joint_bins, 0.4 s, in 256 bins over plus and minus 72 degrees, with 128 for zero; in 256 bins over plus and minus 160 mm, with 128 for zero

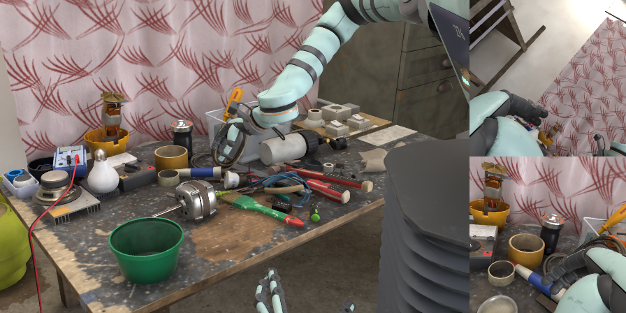R joints 50 86 -63 115 164 78 -35, 560 -424 110, 54 16 -83, 30 -95 2, 48, tips 12 9 105, 17 70 106, 3 70 105. L joints 16 56 -46 106 2 58 74, 360 122 163, -14 -98 12, -96 10 -27, 81, tips 13 10 103, 18 -89 104, 3 -89 105. Torso joints 16. Camera 384 619 550, 12 -91 -39, -99 -13 0

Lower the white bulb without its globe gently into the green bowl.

77 103 199 125 128 129 80 156 128 128 128 128 128 128 128 128 128 128 128 128 128 128 128 128 255 128 128 128 128 128 128 128 128 128 128
